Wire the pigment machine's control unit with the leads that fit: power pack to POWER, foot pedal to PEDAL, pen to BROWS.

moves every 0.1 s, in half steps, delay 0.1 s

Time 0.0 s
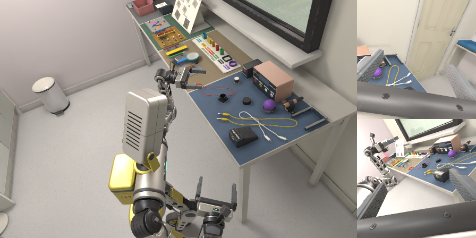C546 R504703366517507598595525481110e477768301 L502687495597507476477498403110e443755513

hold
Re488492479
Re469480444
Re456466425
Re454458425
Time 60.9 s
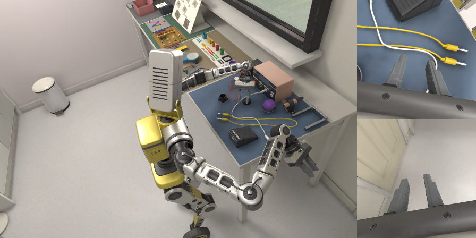C546 R601738385554565446430500429027e532716355 L553763520480580443406500534034e494733559

L478502488503536500500e509470495
L478502488501536499500e513470493
L478502488503536497500e509472495
L479502490503536497500e512470492
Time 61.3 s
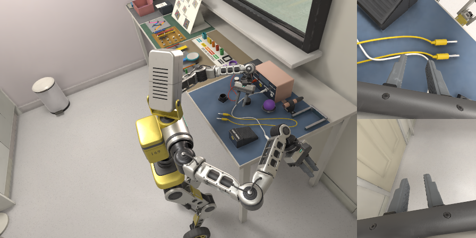C546 R602738385554565446430500429027e532716355 L548763517466581453419500559034e496726558

L479502490501536499500e509470492
L479502490501536499500e510472490
L478502488503536497500e509474492
Re501500501 L476500487503536497500e507470490
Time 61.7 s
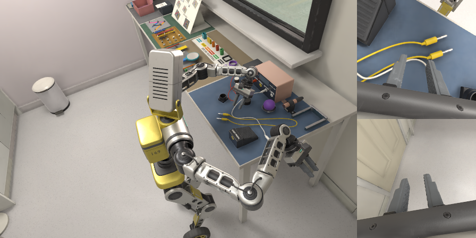C546 R602738385554565446430500429027e532716355 L543764515456583466439500579034e499720556

L475502485501534499500e506474492
L473504484500534497500e503480494
L473504484500536497500e506480492
L475502485503536497500e509484489
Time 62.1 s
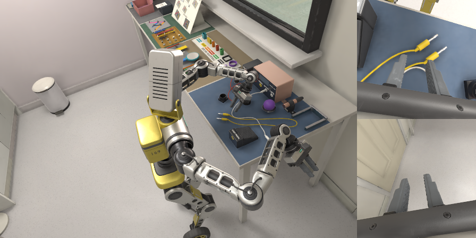C546 R602738385554565446430500429027e532717355 L537765512450584480462500593034e500714554

L478504488502536496500e504478490
L482506493500536497500e507478487
L486504494500536497500e507482487
L487504495500536497500
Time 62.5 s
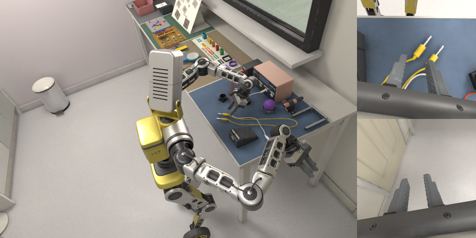C546 R601738385554565446430500429027e532717356 L532765509449586495490500599034e501710552

L490506498500536497500
L494506500500536497500
L497508503500534497500
L496516504499524499500
